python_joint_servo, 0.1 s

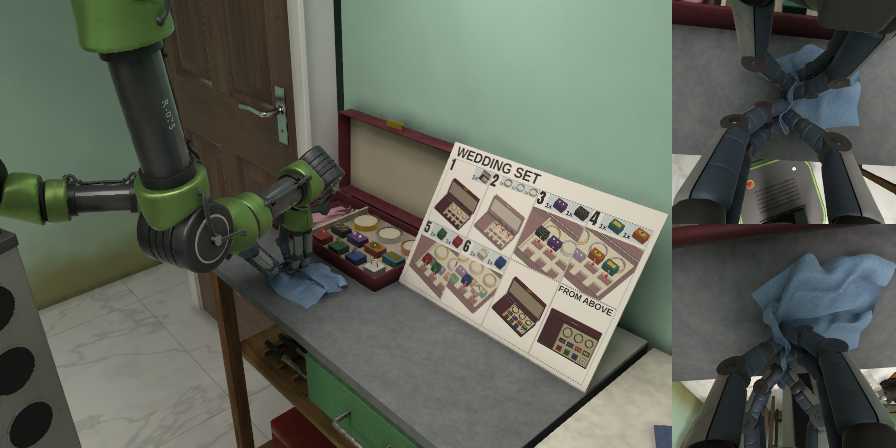R joints 0 0 89 40 -81 110, 460 -147 834, -11 5 -99, -36 -93 0, 0, tips 0 -7 147, 12 5 148, -12 4 148. L joints -44 -6 90 38 -44 80, 419 -122 843, 55 -21 -81, -37 -93 0, 0, tips 0 7 146, 12 -5 148, -12 -3 148. Torso joints 734. Camera -424 -798 1514, 75 46 -47, 51 -86 -4
right.servo_j([0.004, -0.004, 1.554, 0.698, -1.409, 1.913])
right.gripper.move(0.000)
right.move_thumb(0.000, -0.007, 0.147)
right.move_index(0.012, 0.005, 0.148)
right.move_middle(-0.012, 0.004, 0.148)
left.servo_j([-0.759, -0.108, 1.570, 0.662, -0.765, 1.398])
left.gripper.move(0.000)
left.move_thumb(0.000, 0.007, 0.146)
left.move_index(0.012, -0.005, 0.148)
left.move_middle(-0.012, -0.003, 0.148)
torso.move(0.734)

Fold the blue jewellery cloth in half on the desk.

right.servo_j([0.006, 0.004, 1.549, 0.698, -1.413, 1.914])
right.move_thumb(0.000, -0.002, 0.146)
right.move_index(0.012, 0.000, 0.146)
right.move_middle(-0.012, -0.001, 0.146)
left.move_thumb(0.000, -0.011, 0.137)
left.move_index(0.012, 0.010, 0.141)
left.move_middle(-0.012, 0.012, 0.140)
